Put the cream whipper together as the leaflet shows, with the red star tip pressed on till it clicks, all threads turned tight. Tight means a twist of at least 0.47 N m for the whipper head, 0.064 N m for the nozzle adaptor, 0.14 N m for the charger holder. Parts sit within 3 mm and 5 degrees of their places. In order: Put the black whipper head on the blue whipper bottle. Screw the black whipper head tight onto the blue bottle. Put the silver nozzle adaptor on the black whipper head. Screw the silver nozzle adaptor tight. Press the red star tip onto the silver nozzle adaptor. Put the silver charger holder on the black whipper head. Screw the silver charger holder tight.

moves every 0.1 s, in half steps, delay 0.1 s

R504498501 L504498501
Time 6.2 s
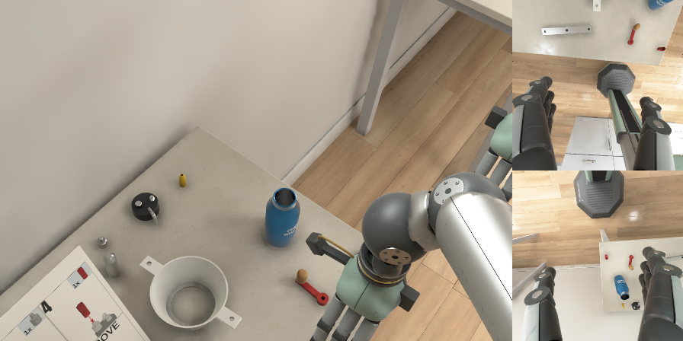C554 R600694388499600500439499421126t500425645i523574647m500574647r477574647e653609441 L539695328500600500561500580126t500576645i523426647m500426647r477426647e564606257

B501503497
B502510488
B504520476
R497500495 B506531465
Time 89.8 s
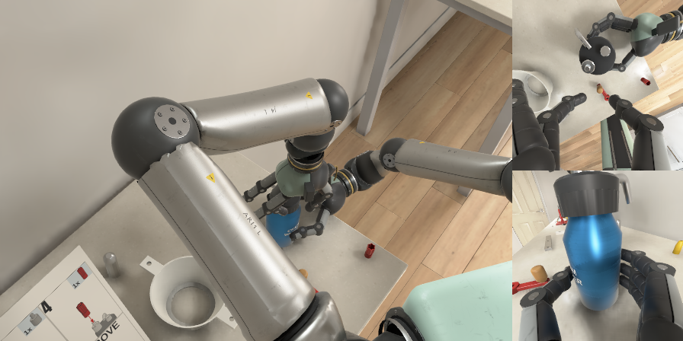C554 R521773415417511445445500583063t500458644i523538646m500538646r477538646e629717403 L525737397500600500596500527033t500526645i523398630m500475646r477399630e473635354

L590550480500394500500r500498498
L594552493498394500500
L590550505498398500500
L587548512500402500500
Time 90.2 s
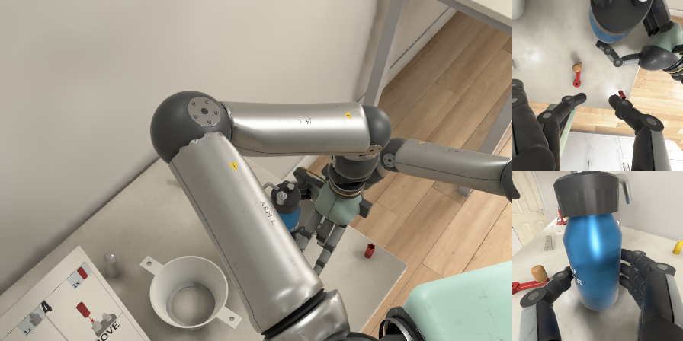C554 R521773415417511445445500583063t500458644i523538646m500538646r477538646e629717403 L547749393500600499542501591033t500526645i523398630m500475646r477399631e487648370

L578542517502410500500
L563534521502424498500
L551526521500438498500
L536516516500456500500e536516516
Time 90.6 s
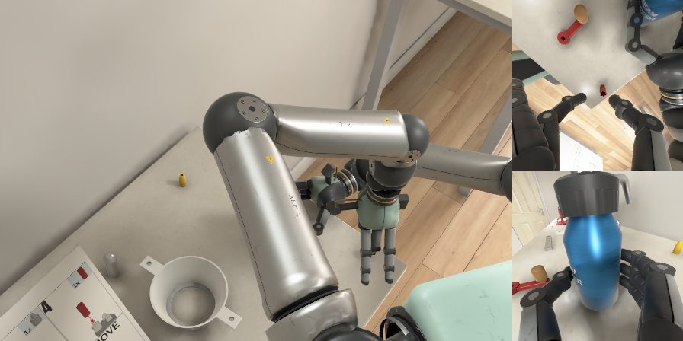C554 R521773415417511445445500583063t500458644i523538646m500538646r477538646e629717403 L561757397500600500485500599033t500526645i523398630m500475646r477399631e497656377

L522510512500470500500e531498509
L513504508502482500500
L508500503502492498500
hold
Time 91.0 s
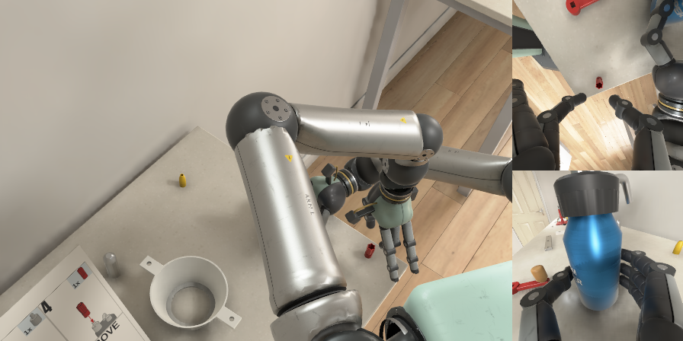C554 R521773415417510445445500583063t500458644i523538646m500538646r477538646e629717403 L567760400499600500461500592033t500526645i523398630m500475646r477399631e504658379

L500500498500500500500
hold
hold
hold
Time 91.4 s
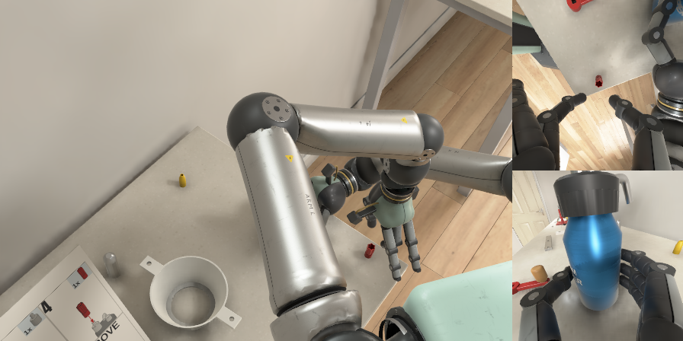C554 R521773415417511445445500583063t500458644i523538646m500538646r477538646e629717403 L567760400500600500460500592033t500526645i523398630m500475646r477399631e504658379

hold
hold
L498498498
hold
L498498498
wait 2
L498508498
L498518498
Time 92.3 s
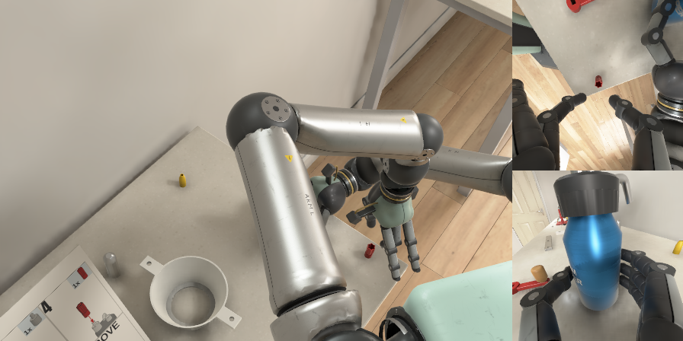C554 R521773415417511445445500583063t500458644i523538646m500538646r477538646e629717403 L567761400500600500460500592033t500526645i523398630m500475646r477399631e504658379

L498534498
L498548500t500499500m500501500r500498498
L498550500t500496500m500505500
L498544498
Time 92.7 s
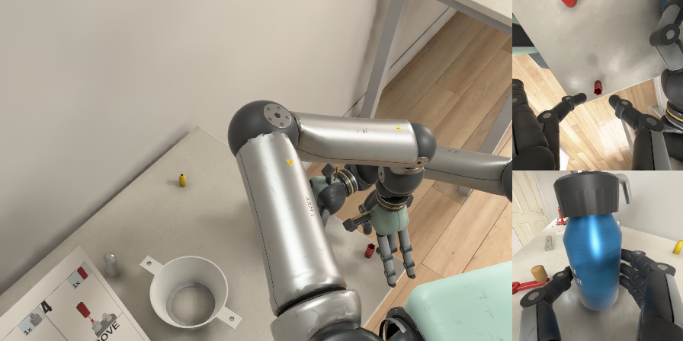C554 R521773415417511445445500583063t500458644i523538646m500538646r477538646e629717403 L567769400500600500460500592032t500526645i523398630m500476646r477399631e504663380

L498532498t500498500m500501500r500498498
L500520498t500496499i500501501m500506498r500499499
L500508498t500499500i500499499m500501500r500498498
Lt500498499i500500499m500503499
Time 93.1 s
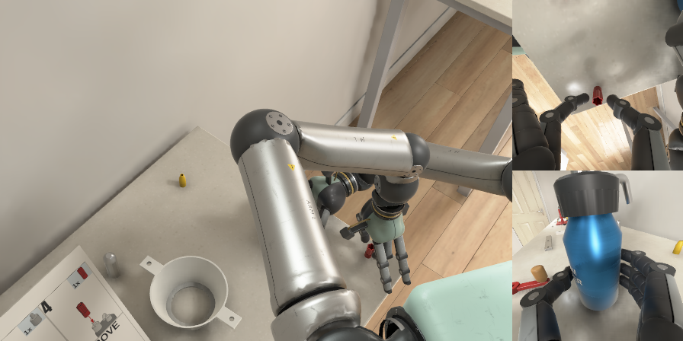C554 R521773415417511445445500583063t500458644i523538646m500538646r477538646e629717403 L567775400500600500460500592023t500522644i523398630m500481646r477400632e505668380

Lt500492498i500503503m500511497r500500499
Lt500498501i500499499m500501501r500497497
Lt500498501i500499499m500501501
Lm500501500
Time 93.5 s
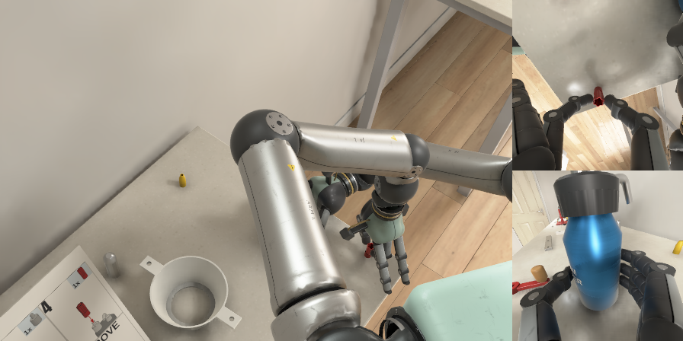C554 R521773415417511445445500583063t500458644i523538646m500538646r477538646e629717403 L567775400500600500460500592016t500519644i523398630m500485646r477402633e505668380

Lt500492497i500501501m500513495r500498499
Lt500489496i500503503m500516494r500503502
Li500506504r500506505
L500494498i500507505m500514495r500506505
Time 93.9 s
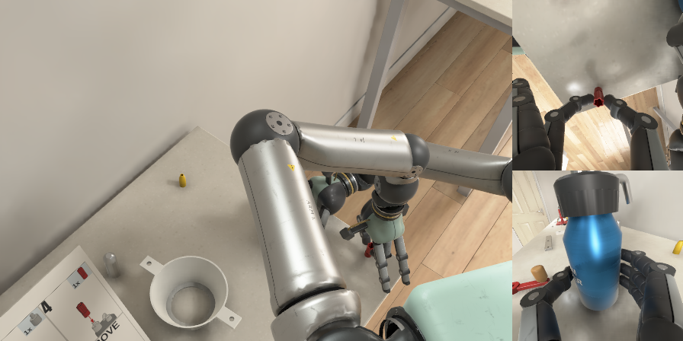C554 R521773415417511445445500583063t500458644i523538646m500538646r477538646e629717403 L567775400500600500460500592012t500518644i523403634m500487645r477403634e505668380

L500482498t500490496i500507505r500507505
L500464498i500507504
L500446498i500507504m500515494
L500444498i500506504r500504503e497460495
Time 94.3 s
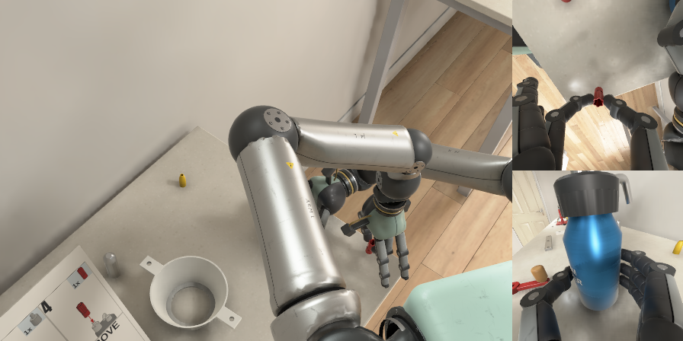C554 R521773415417511445445500583063t500458644i523538646m500538646r477538646e629717403 L567768401500600500460500592012t500517644i523413641m500487646r477411640e504664380

L499462496i500507504r500505503
L501480496i500505503r500504502
L500490498i500502501r500501500
Lt500490497i500501500r500501500
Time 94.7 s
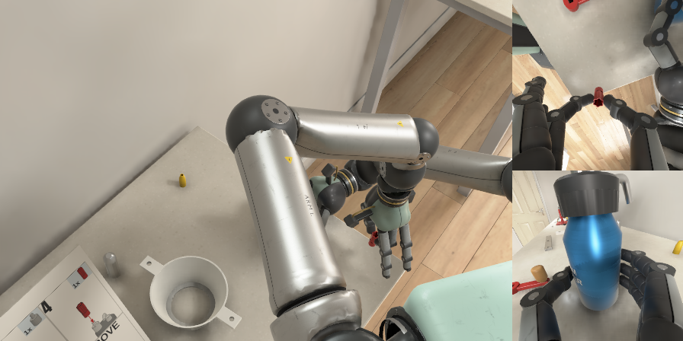C554 R521773415417511445445500583063t500458644i523538646m500538646r477538646e629717403 L566763400500600500460500592012t500517644i523419644m500487646r477415642e503659379

Lr500503502
Li500501500r500505502
Li500502501
hold
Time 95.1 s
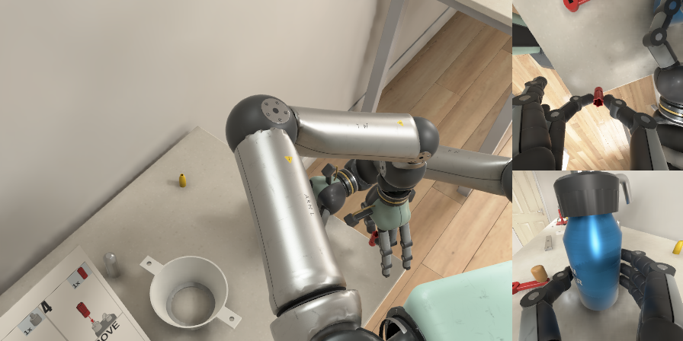C554 R521773415417511445445500583063t500458644i523538646m500538646r477538646e629717403 L566763400500600500460500592012t500517644i523420644m500487646r477420644e503659379

L496496499i500502501r500503501
L488488500
L475474502
L459456503
L442438505e454454474
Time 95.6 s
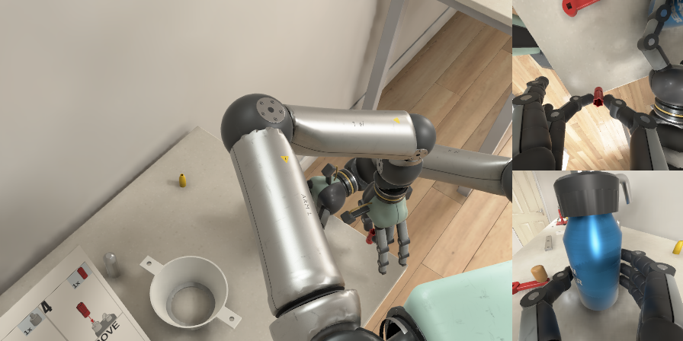C554 R521773415417510445445500583063t500458644i523538646m500538646r477538646e629717403 L564760401500600500460500592012t500517644i523422645m500487646r477422645e501658378

L430424509e450426461
L426416508e447424453
L423414510e445440450
L421416511t500490496m500517493e450450449
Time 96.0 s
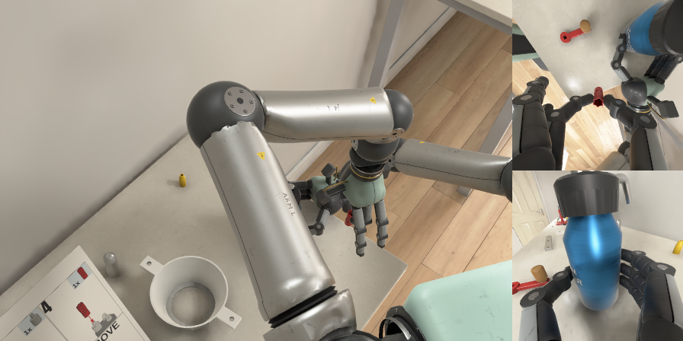C554 R521773415417511445445500583063t500458644i523538646m500538646r477538646e629717403 L549745403500600500460500592012t500517644i523422645m500487646r477422645e490644370

L421424509t500488495m500519491e462442447
L423436510t500487495m500520491e468446448
L425450510m500521490e471466457
L434468509
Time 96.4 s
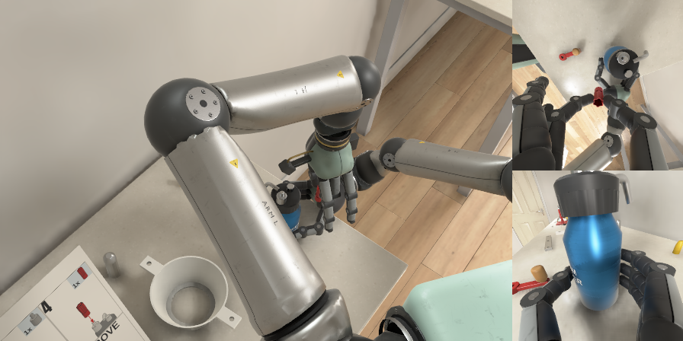C554 R521773415417511445445500583063t500458644i523538646m500538646r477538646e629717403 L532729406500600500460500592011t500517644i523422645m500488646r477422645e480632358

L444482509
L459494505
L473500502
L486502500
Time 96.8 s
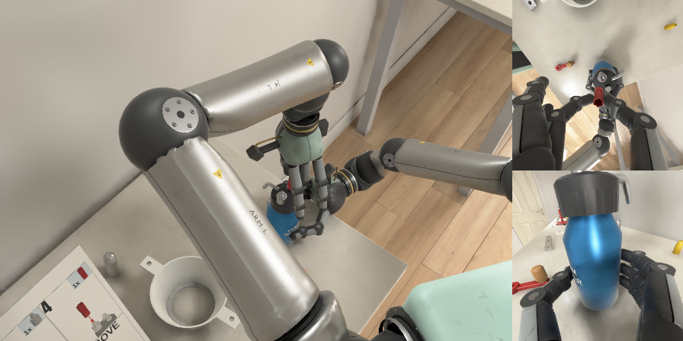C554 R521773415417511445445500583063t500458644i523538646m500538646r477538646e629717403 L520724408500600500460500592011t500517644i523422645m500488646r477422645e475630352

L494500499
hold
L500500498
hold
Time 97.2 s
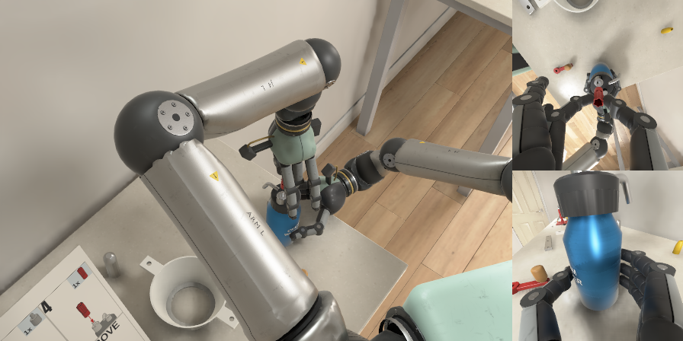C554 R521773415417511445445500583063t500458644i523538646m500538646r477538646e629717403 L517725408500600500460500592011t500517644i523422645m500488646r477422645e474630352

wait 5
L502498498
hold
hold
L503498496
hold
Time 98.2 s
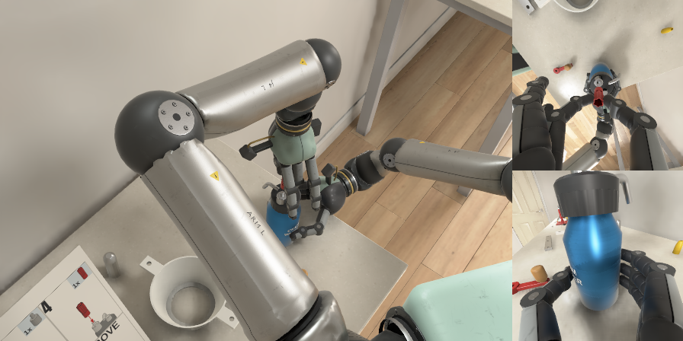C554 R521773415417511445445500583063t500458644i523538646m500538646r477538646e629717403 L518725408500600500460500592011t500517644i523422645m500488646r477422645e474631352

hold
L500502498
L498508498498500500500
L498516498
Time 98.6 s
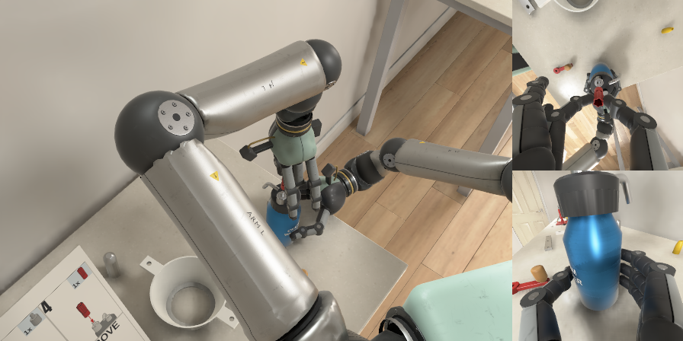C554 R521773415417511445445500583063t500458644i523538646m500538646r477538646e629717403 L518725408500600500460500592011t500517644i523422645m500488646r477422645e474631352

L498520498498500500500
L500520498498500500500
L500516498
L500512498
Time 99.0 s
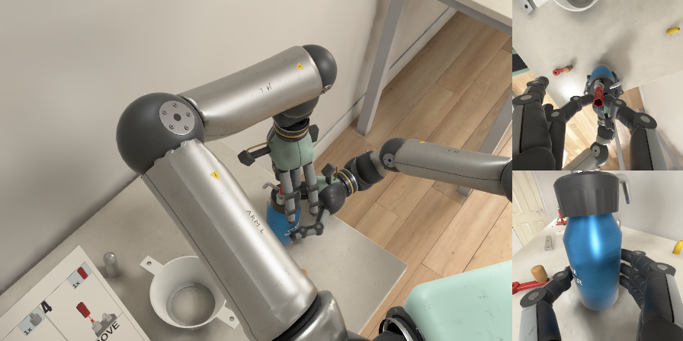C554 R521773415417511445445500583063t500458644i523538646m500538646r477538646e629717403 L517730408500600498460502592011t500517644i523422645m500488645r477422645e474633354

L500510498
hold
L502506498
hold
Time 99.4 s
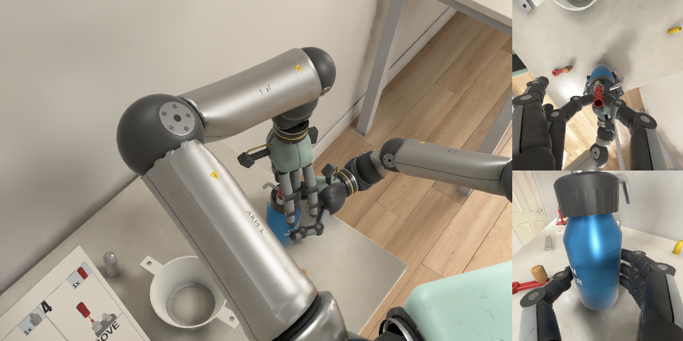C554 R521773415417511445445500583063t500458644i523538646m500538646r477538646e629717403 L517731408500600498460502592011t500517644i523422645m500488645r477422645e474634354

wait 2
Lt500479490i500499499m500531482r500499500
Lt500473486m500538474
L500508498t500473485i500500499m500539473
L500510498t500472485i500501500r500501500
L501514496t500473486
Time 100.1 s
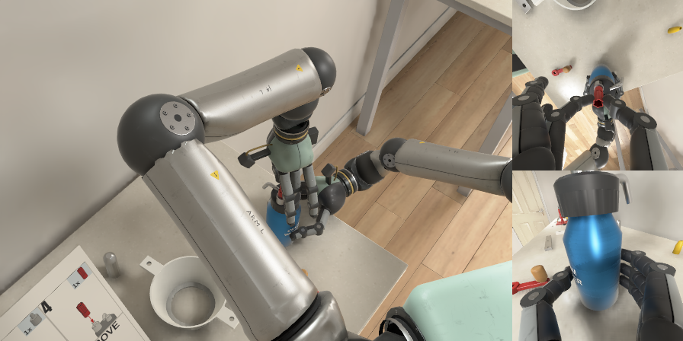C554 R521773415417511445445500583063t500458644i523538646m500538646r477538646e629717403 L517731408500600498460502592010t500516644i523421644m500488645r477421645e474634354

L501518496
L500520498
L500518498
L503518496
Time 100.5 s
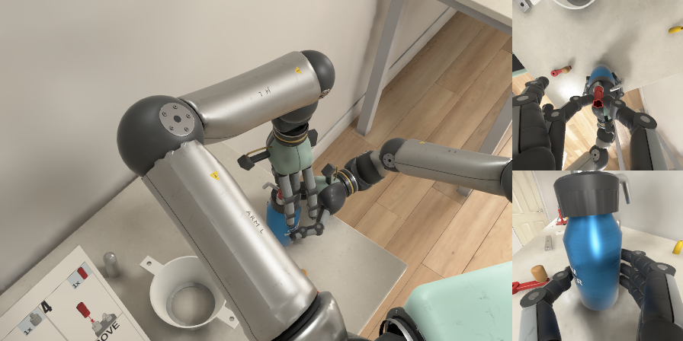C554 R521773415417511445445500584063t500458644i523538646m500538646r477538646e629717403 L517733408500600498460502592010t500515643i523422645m500488645r477422645e473635355

Rt500534492i500481496
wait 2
L502512498
L502508498
L503502496
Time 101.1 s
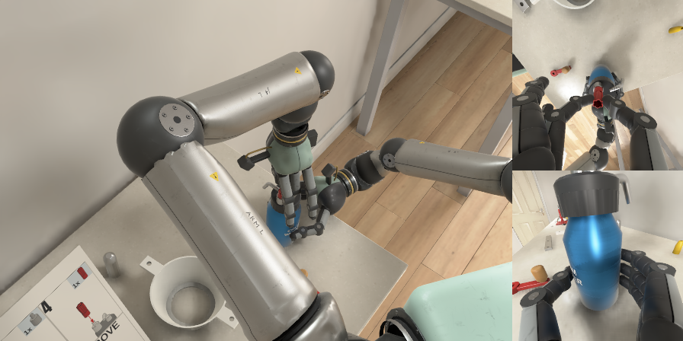C554 R521773415417511445445500583063t500458644i523538646m500538646r477538646e629717403 L517733408500600498460502592010t500515643i523422645m500488645r477422645e473635355

L503496496
L502494498
L502492498
hold
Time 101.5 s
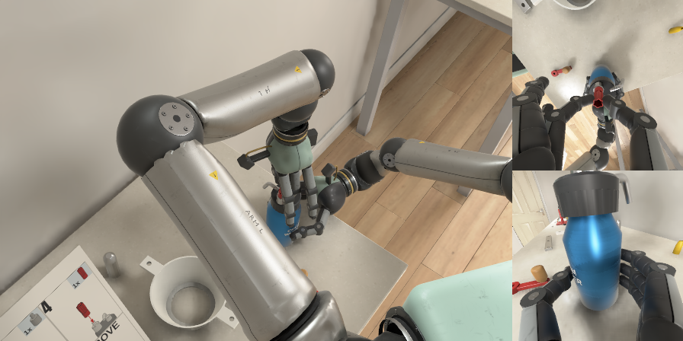C554 R521773415417511445445500583063t500458644i523538646m500538646r477538646e629717403 L517732408500600498460502592010t500516644i523422645m500488645r477422645e473635354

hold
hold
Lt500478489m500531482
Lt500492497m500512495
Lt500501500m500501500
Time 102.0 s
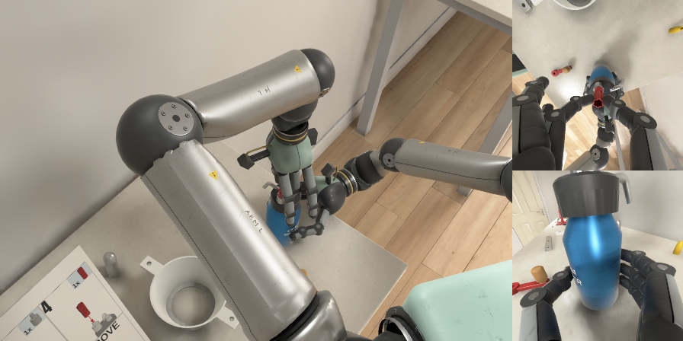C554 R521773415417510445445500583063t500458644i523537646m500538646r477538646e629717403 L517732408500600498460502592010t500516644i523422645m500488645r477422645e473635354

Lm500500499
Lm500500499
Lt500500499m500500499
Lt500503500i500497499m500497500r500497499
